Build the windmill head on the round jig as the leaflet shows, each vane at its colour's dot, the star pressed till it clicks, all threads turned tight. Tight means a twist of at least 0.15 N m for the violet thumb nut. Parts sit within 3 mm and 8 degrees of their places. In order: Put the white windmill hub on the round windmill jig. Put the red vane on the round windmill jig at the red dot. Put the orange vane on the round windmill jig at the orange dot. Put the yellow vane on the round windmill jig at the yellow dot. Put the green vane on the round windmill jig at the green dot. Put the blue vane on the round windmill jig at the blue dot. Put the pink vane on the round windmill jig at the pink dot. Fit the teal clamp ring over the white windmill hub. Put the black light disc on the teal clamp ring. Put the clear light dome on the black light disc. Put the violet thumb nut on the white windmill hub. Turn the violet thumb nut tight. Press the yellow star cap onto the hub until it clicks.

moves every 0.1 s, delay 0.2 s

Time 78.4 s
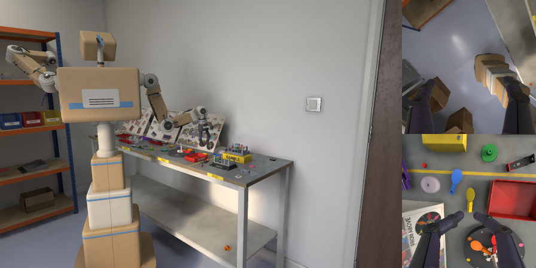C511 R507599695507600503430507429018t500482646i500517647e444559667 L249524695500600500597500526126t500575646i500426647e229450646

R500504498
hold
hold
hold
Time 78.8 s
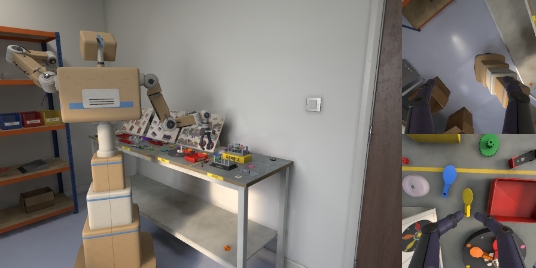C511 R508605695500600500429500430020t500482646i500518647e447558669 L249524695500600500596500526126t500575646i500426647e229450646

Rt500494500i500506500
R499501499
R499503498i500505500
R499504498
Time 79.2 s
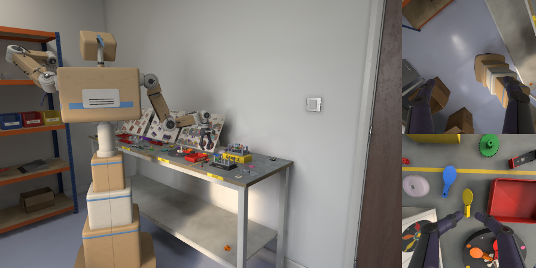C511 R508605695500600500429500429022t500481646i500519647e446558669 L249524695500600500597500526126t500575646i500426647e229450646

R500504499
R500505499
R500505499
R499505498
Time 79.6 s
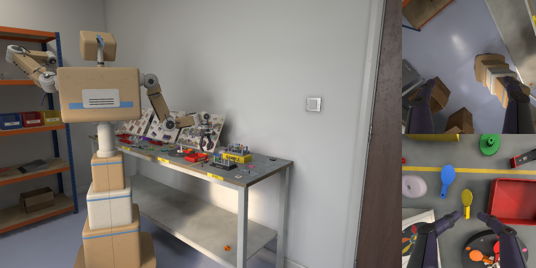C511 R508608695500600500429500429031t500476646i500523647e446558669 L249524695500600500597500526126t500575646i500426647e229450646

R499504498
R500505499
R500505499
R500505499
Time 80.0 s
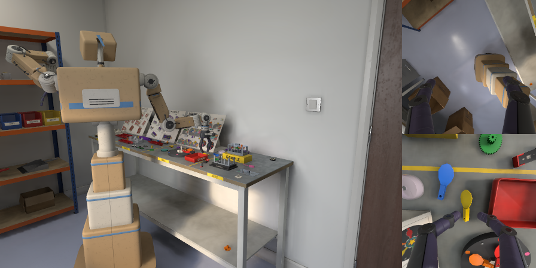C511 R507610694500600500429500429031t500476646i500523647e445558669 L249524695500600500597500526126t500575646i500426647e229450646

R499505499
R500504499
R500504499
R500505499
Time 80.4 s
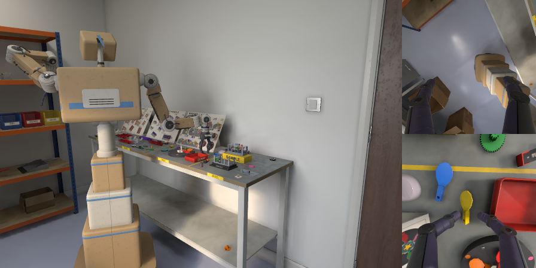C511 R507613694500600500429500429031t500476646i500523647e445558669 L249524695500600500596500526126t500575646i500426647e229450646

R499505499
R499503499
R500501499
R500500499
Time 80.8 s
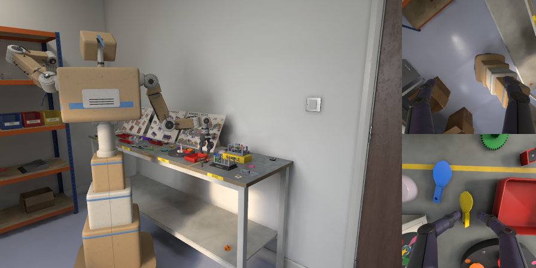C511 R507615694500600500429500429031t500476646i500523646e445558669 L249524695500600500597500526126t500575646i500426647e229450646

Ri500502500
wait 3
Rt500505500i500496500
hold
Ri500496500
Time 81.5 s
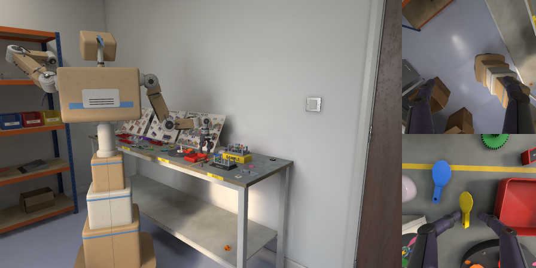C511 R507615694500600500429500429032t500476646i500524646e445558669 L249524695500600500596500526126t500575646i500426647e229450646

Rt500505500i500496500
Rt500505500i500496500
Rt500505500i500496500
Rt500505500i500496500
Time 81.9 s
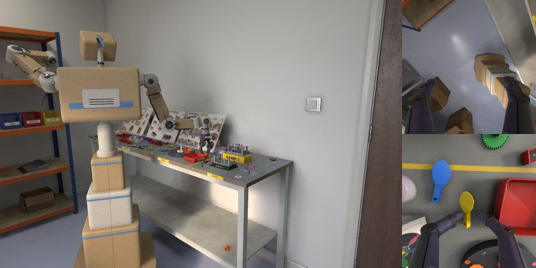C511 R507615694500600500429500429022t500481646i500520646e445558669 L249524695500600500597500526126t500575646i500426647e229450646

Rt500505500i500496500
Rt500505500i500496500
Rt500505500i500496500
Rt500502500i500495500
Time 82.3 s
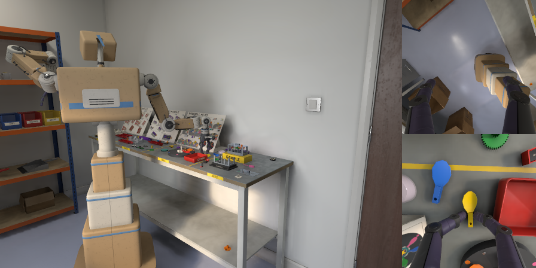C511 R507615694500600500429500429011t500487646i500515646e445558669 L249524695500600500597500526126t500575646i500426647e229450646

Rt500503498i500495498
Rt500507496i500489495
Rt500511494i500484492
Rt500510495i500485493
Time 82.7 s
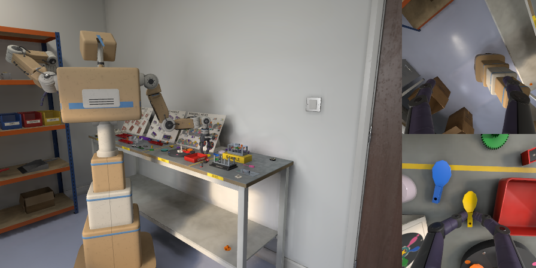C511 R507615694500600500429500429007t500490647i500513647e445558669 L249524695500600500597500526126t500575646i500426647e229450646

Rt500510496
hold
hold
R500496499
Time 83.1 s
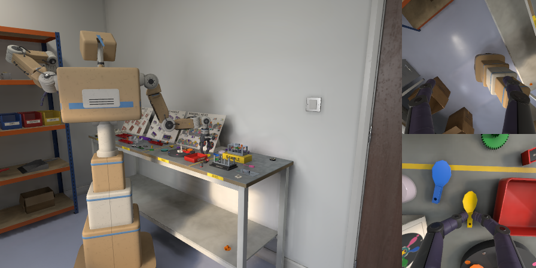C511 R507615694500600500429500429005t500491645i500512646e445558669 L249524695500600500596500526126t500575646i500426647e229450646

R500492499
R500483499
R499474499500500499500
R498464499503498493500
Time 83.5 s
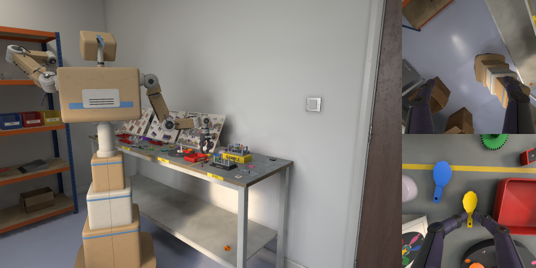C511 R507615694500600500429500429005t500491645i500512646e445558669 L249524695500600500597500526126t500575646i500426647e229450646

R495458500505496487500
R490461503505488487500e479506492
R484469507502478490500e480505498
R476481512498466492500e477505501
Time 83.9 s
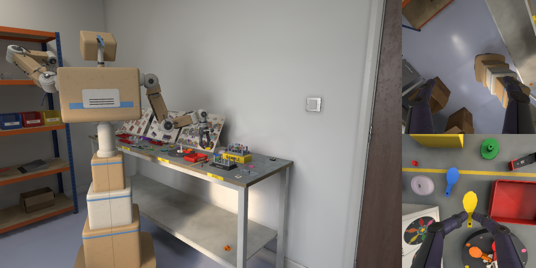C511 R507601695510599504432510428005t500491645i500512646e442560665 L249524695500600500597500526126t500575646i500426647e229450646

R470490516496457493500e474505501
R467496517494452495500e473503503
R466498518493449495500
R466500518493449496500
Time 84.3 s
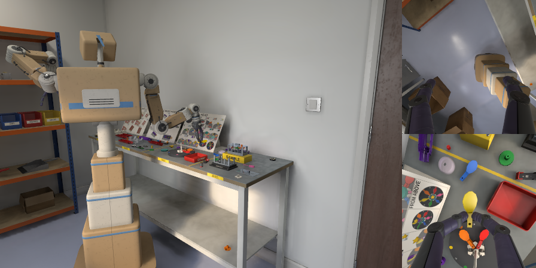C511 R498592700520598509470515406005t500491645i500512646e432562665 L249524695500600500596500526126t500575646i500426647e229450646

R465500518493449496500
R465500518493448495500
R466499518494449495500
R468499517495452496500
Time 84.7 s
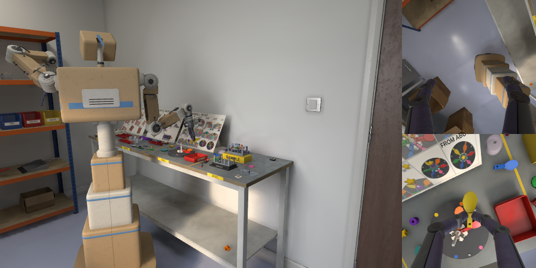C511 R484592708518597513542504409005t500491645i500512646e422562666 L249524695500600500596500526126t500575646i500426647e229450646

R472500515495457496500
R478505512495466498500e489499506
R485510508495477501500
R493517505494488504500
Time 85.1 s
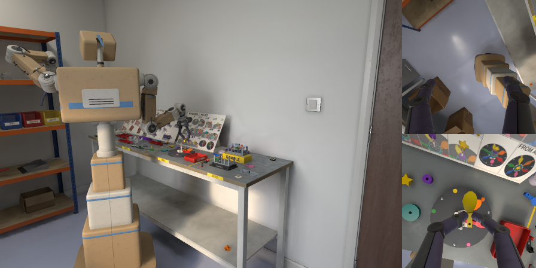C511 R470592716515597516590493457005t500491645i500512646e415562666 L249524695500600500597500526126t500575646i500426647e229450646

R499521502492496507500
R502524500490499508500
R502521501490500508500
R501516500493500506500
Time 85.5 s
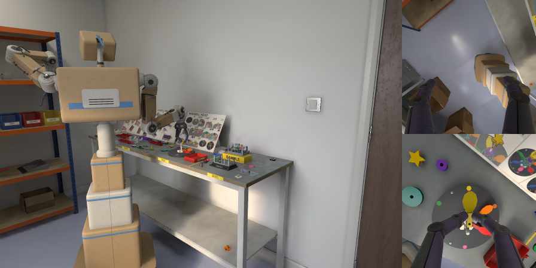C511 R466599718508599509597494478005t500491645i500512646e416562669 L249524695500600500596500526126t500575646i500426647e229450646

R500509499
R500503498
hold
hold
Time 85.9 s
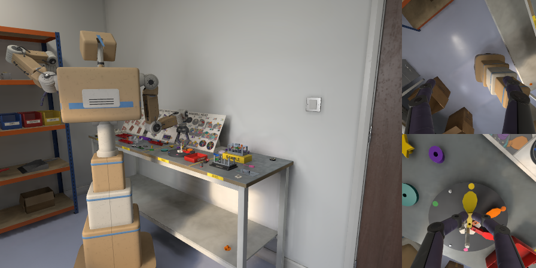C511 R466606718499600500598501478005t500491645i500512646e421562671 L249524695500600500596500526126t500575646i500426647e229450646

hold
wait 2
R501499500
R501500500
hold
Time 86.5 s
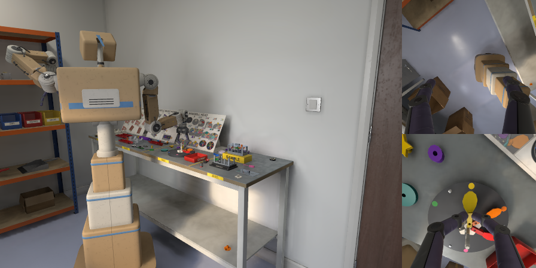C511 R466606718500600500598500478005t500491645i500512646e421562671 L249524695500600500596500526126t500575646i500426647e229450646

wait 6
R500500499500501500500
R499501499
R499501499500502500500
R499501499
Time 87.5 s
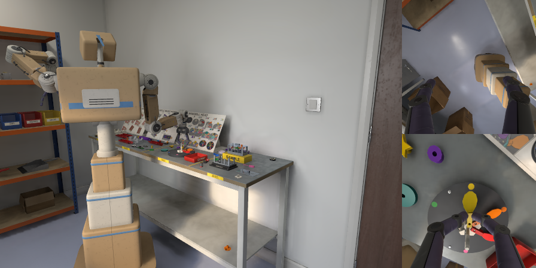C511 R466607718500600500598500478005t500491645i500512646e421562671 L249524695500600500596500526126t500575646i500426647e229450646

R500502499
R500503500
R501503500
R501503499
